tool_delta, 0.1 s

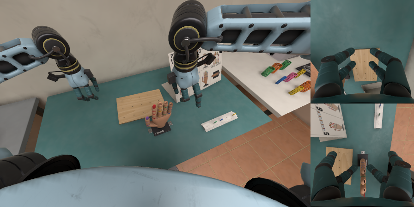R 107 302 249, 20 98 9, 38 0 -92, 112, tips 19 -66 131, 19 66 131, -19 19 131, -19 -20 131. L -285 366 296, 0 100 0, -21 0 98, 33, tips 19 24 131, 19 -25 131, -19 -24 131, -19 24 131. Base. Camera 566, 0 83 55, 100 0 0

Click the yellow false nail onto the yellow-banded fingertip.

R567499549500501500500t500500500i500500500m500500500r500500500 L500500500500500500499i500500500m500500500r500500500 B500500500
